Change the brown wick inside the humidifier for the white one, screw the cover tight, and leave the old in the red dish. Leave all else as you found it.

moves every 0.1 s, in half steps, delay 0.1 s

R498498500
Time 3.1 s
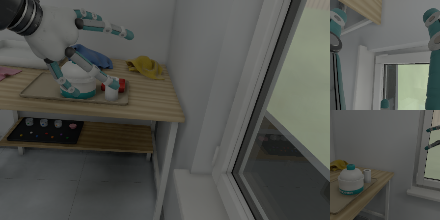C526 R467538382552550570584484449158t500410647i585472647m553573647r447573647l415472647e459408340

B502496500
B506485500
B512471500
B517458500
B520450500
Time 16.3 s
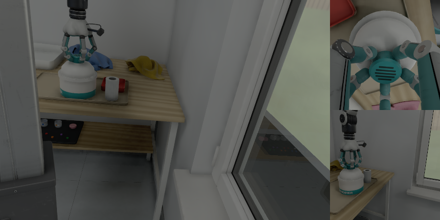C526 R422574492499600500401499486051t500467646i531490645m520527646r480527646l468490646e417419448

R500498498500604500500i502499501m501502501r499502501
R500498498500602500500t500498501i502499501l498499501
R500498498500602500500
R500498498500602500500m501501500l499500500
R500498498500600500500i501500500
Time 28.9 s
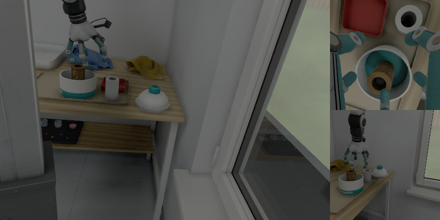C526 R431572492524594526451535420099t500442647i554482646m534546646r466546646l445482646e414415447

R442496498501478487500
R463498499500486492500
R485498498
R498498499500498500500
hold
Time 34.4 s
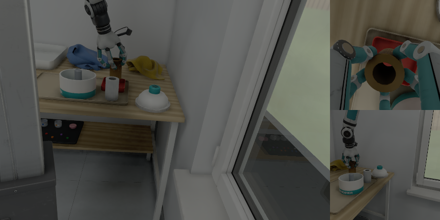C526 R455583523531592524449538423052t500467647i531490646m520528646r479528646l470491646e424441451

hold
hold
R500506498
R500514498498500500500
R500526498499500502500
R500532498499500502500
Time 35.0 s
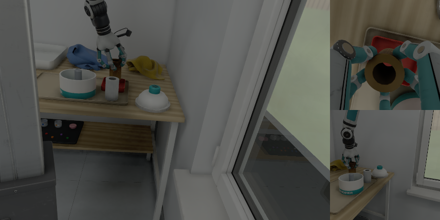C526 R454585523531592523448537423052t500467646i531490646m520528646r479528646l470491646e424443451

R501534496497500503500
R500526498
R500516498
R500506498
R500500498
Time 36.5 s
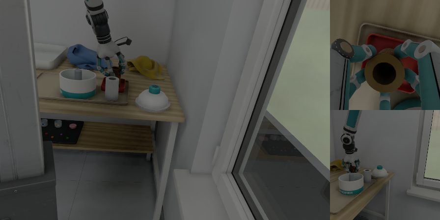C526 R454594523529593522448534422056t500465646i533490646m521529647r478530646l468490646e424452451

R500458498t500489500i511496500m507509500r493509500l488496500
R501442498t500489500i512496500m507509500r493510500l488495500
R500434492500504502500t500490500i512496500m507509500r494509500l488495500
R500436484503510503500t500489500i512496500m507509500r493510500l488496500
R502450468507522504500r495507500l491497500
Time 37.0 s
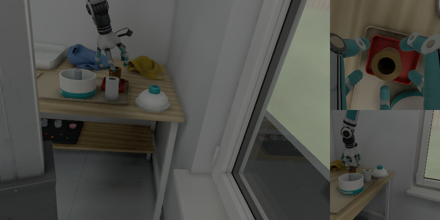C526 R454582523529593522447535423085t500450647i547485646m529540647r470541647l454485646e425441451

R504470451510534506500t500495500r498503500
R504488443512540505500
R506500441512542507500
R504506443512540507500
R504506450512536505500
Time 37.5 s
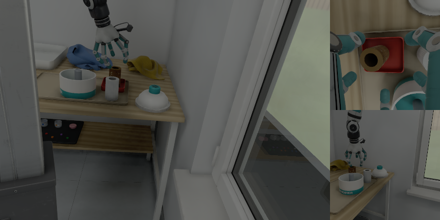C526 R456576510531593521422537449100t500442647i555482646m534547647r466547647l445482646e426427449

R503506454512534505500
R503506456512532505500
R503504456512532505500
R504506450512536505500
R505506447512538505500
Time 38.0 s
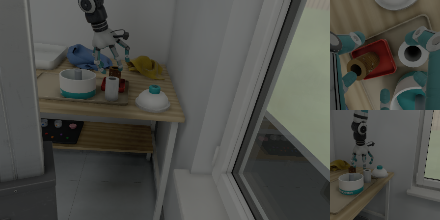C526 R457578499533592522410537477100t500442647i555482646m534547647r466547647l445482646e427425448

R503504456510530506500
R501502471507520504500
R500500485504510501500
R500500494
hold
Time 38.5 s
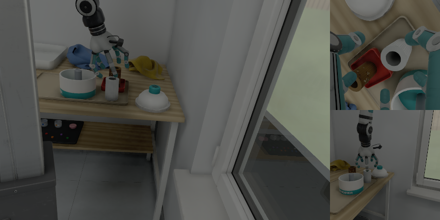C526 R458579490534592521406535501100t500442647i555482646m534547647r466547647l445482646e429424447

hold
hold
hold
R500514498t500504500i497501500m498497500r502497500l503501500
R499532496t500507500i493502500m496495500r504494500l507502500
R499550496t500510500i490503500m494492500r506492500l510503500
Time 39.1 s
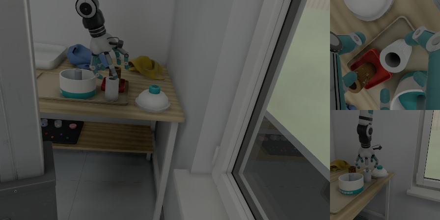C526 R457583489534592521406535501094t500445647i553483646m533545647r467545647l448483646e429428448

R500558498t500511500i489503500m493491500r507491500l511504500
R500550498t500511500i489504500m493490500r507491500l511504500
R500534498t500511500i489504500m493490500r507490500l511504500
R499516496t500511500i489504500m493490500r507490500l511504500
Rt500511500i489503500m493491500r507490500l511504500
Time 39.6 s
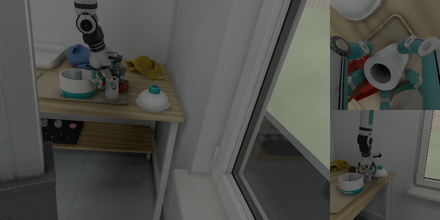C526 R457594489534592521406535501061t500462647i537488647m523531647r477532647l463488647e429439450

Rt500502499i498501499m498497499r502498499l503501499
R500498498t500504498i495501498m495494497r503496498l506501498
Rt500507497i492503497m492490495r505493496l510503496
Rt500508497i490503496m492489495r506491496l511503496
R500496498i492503497
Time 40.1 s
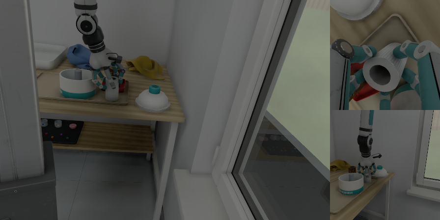C526 R457594489534592521406535501052t500467646i531490645m520528646r481527646l467490646e429439450

R500488498r505493497
R500478498
R497460497
R493440498500498500500
R485422500500496500500
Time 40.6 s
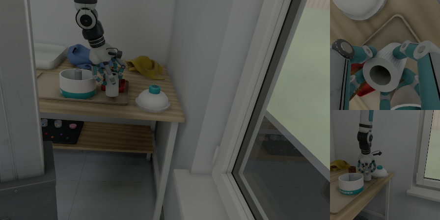C526 R457588489534592521406535501051t500467646i531490645m520528646r481527645l468490646e429434449

R479412499500496500500
R468416498499494502500
R456426499499490502500
R443444502500488500500
R433464502500486500500
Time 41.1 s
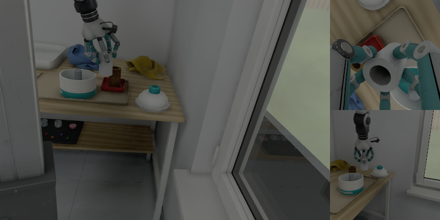C526 R448567490532592523406534494051t500467646i531490645m520528646r481527645l468490646e424414445

R422484501499484502500
R416496502499482502500
R422500501500482500500
R434500500500484500500m494489495l510504496
R454500499500490502500
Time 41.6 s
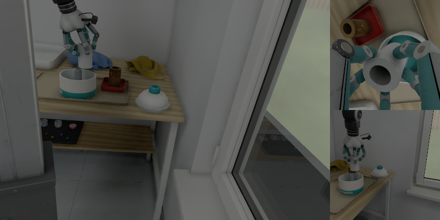C526 R427564491528592527408534479051t500467646i531490645m520528646r481527645l468490646e410409444

R473498500500494502500
R487498499
hold
hold
hold
hold
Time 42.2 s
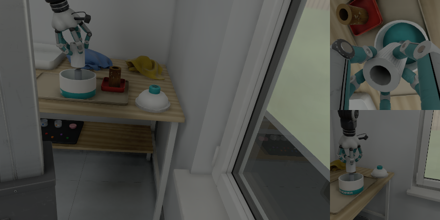C526 R422564492526592528409533476051t500467646i531490645m521528646r481527645l468490646e406409444

hold
R504500499
hold
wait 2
R500502498
R500506498499500502500
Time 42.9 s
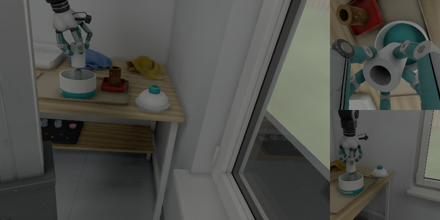C526 R422564492526592528409533476051t500467646i531490645m521528646r481527645l468490646e406409444

R500512498497500503500
R501520498t500506498i492504497m493490496
R501526498
R500530500
R500538498
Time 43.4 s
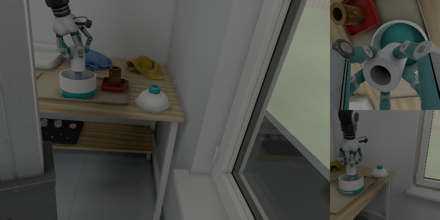C526 R422569492525593527408531475051t500467646i531490645m520528646r481527645l468490646e407413446

R500544498
R501548498
R501548498
R501542498
R500530498
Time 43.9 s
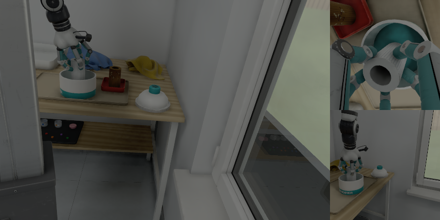C526 R422583492525593527408532475051t500467646i531490645m520528646r481527645l468490646e407426451

R500518498
R500510498
hold
hold
hold
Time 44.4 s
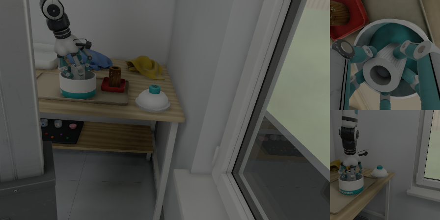C526 R422587492525593527408532475051t500467646i531490645m520528646r481527645l468490646e407429451

R501500498t500503499i496502498m497495498r502496498l505501498
Rt500499500i499500500m500499500r500499500l501500500
Ri501500500m500501500r500501500l499500500
Ri501500500m501501500r500501500
Rt500499500i501500500r500501500l499500500
Ri501500500m501501500r499501500
R500492498t500495500i505499500m503504500r497504500l495499500
R500480498t500491500i509497500m505507500r494507500l492497500
R501460498t500490500i510497501m505508500r494509501l491497500
